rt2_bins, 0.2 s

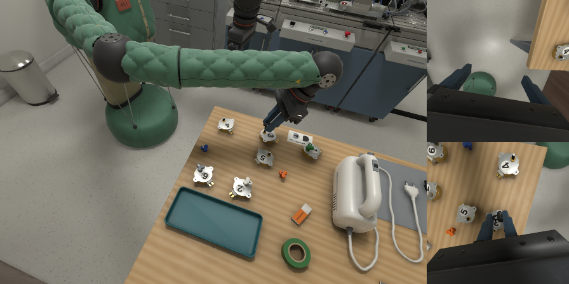R 965 -290 65, -32 -23 -92, -59 81 0, 21. L 767 -125 125, 0 0 -100, 0 -100 0, 110. Camera 1015 -766 560, -26 53 -81, 86 50 5

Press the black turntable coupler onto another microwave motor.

0 127 129 127 128 127 126 255 128 128 128 128 128 128 0
